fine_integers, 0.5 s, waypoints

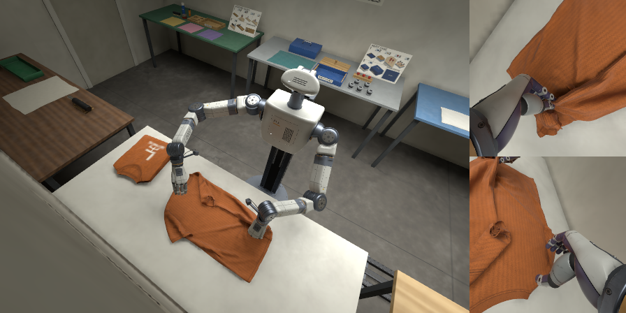R 618 -325 153, 7 -6 -100, 65 76 0, 64, tips 15 7 124, 21 86 126, 4 86 125, -13 87 121, -28 89 109. L 563 123 72, -42 5 -91, -90 11 42, 0, tips 16 -42 126, 27 -51 126, 4 -51 127, -12 -47 121, -27 -49 109. Base. Camera 1016 186 1183, -56 -29 -77, -54 84 7
61800,-32516,15274,10551,28718,-482,6433,1524,682,12414,2106,8608,12553,439,8622,12530,-1267,8708,12141,-2752,8909,10889,56313,12300,7159,18708,-21030,-4602,0,1632,-4217,12582,2681,-5092,12593,405,-5137,12671,-1226,-4722,12145,-2732,-4901,10937,0,0,0

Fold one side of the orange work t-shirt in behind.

61796,-32512,15273,10552,28720,-468,6427,1500,605,12372,2104,8603,12556,416,8564,12536,-1240,8687,12169,-2781,8985,10919,58496,12337,3947,17609,-19418,-6596,0,1725,-6868,11512,2004,-3663,12037,501,-4282,12232,-1225,-4760,12168,-2737,-4975,10935,-7,-5,-3
